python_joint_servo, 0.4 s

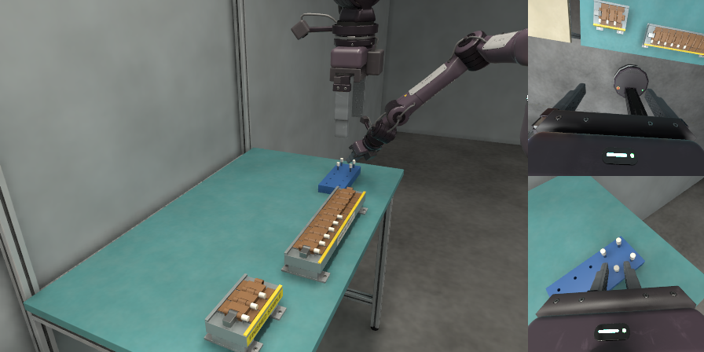R joints 77 60 -123 74 -18 -31 -41, 589 -536 88, 56 -43 -71, -61 -79 0, 27. L joints -20 140 38 108 -79 46 139, 438 264 481, 0 0 -100, 0 -100 0, 110. Torso joints 888. Base. Camera 293 945 684, 38 -83 -41, -92 -40 -3
right.servo_j([1.348, 1.048, -2.148, 1.286, -0.307, -0.542, -0.724])
right.gripper.move(0.027)
left.servo_j([-0.356, 2.452, 0.667, 1.884, -1.378, 0.799, 2.425])
left.gripper.move(0.110)
torso.move(0.888)
base.move(0.000, 0.000, 0.000)

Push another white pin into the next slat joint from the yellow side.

right.servo_j([1.283, 0.997, -2.149, 1.212, -0.254, -0.524, -0.708])
